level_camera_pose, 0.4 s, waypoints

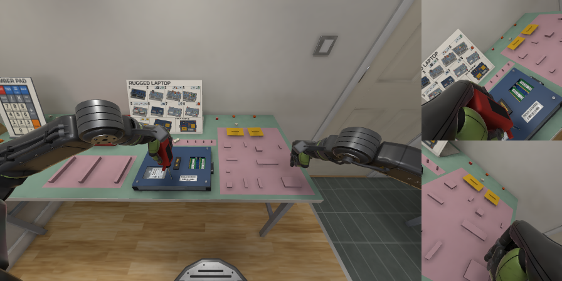R 303 411 325, 0 100 -1, 1 1 100, 0, tips 21 44 80, 17 46 124, 6 43 75, -10 41 66, -23 39 59. L -153 340 310, 3 100 0, -23 1 -97, 36, tips 14 -21 124, 21 -72 125, 5 -72 126, -13 -65 122, -28 -68 109. Base. Head 0 42. Camera 1319, 0 67 74, 100 0 0
R576603331500600499501501600000t500500500i500500500m500500500r500500500l500500500 L462585327503600500477501403036t500500500i500500500m500500500r500500500l500500500 B500500500 E500500

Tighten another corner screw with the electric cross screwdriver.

Rt500500501i500502501r500499501l500500501 L486584327504600500469502405020t503460484i499521494m500516494r501503499
